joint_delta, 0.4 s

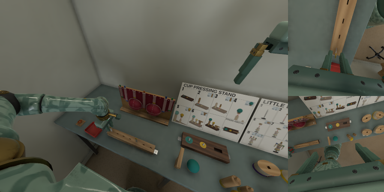R joints 136 37 -103 95 -100 124 -166, 432 -182 499, 0 0 -100, 0 -100 0, 110. L joints 63 74 -90 118 88 -79 -19, 347 352 81, 1 -1 -100, -100 1 -1, 22. Torso joints 373. Base. Head 22 42. Camera 132 31 636, 69 28 -67, 37 -93 0

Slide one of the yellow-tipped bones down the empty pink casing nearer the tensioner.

L501500500500501499505478 B500500500 E499499
